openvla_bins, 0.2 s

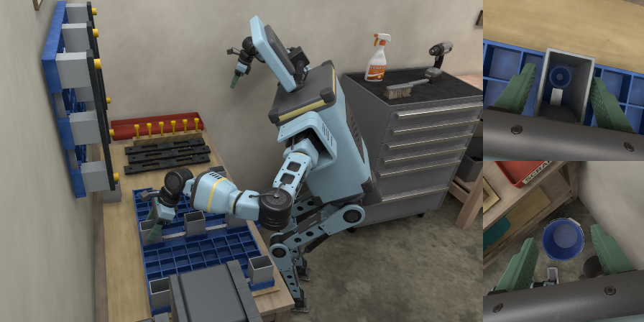R -40 -392 1913, -42 73 54, 11 -55 83, 61. L -300 223 1245, -52 78 34, -31 -54 78, 62. Base. Camera 974, 5 -83 -56

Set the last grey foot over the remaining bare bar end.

128 128 128 128 128 128 141 129 104 115 128 128 128 143 128 128 128
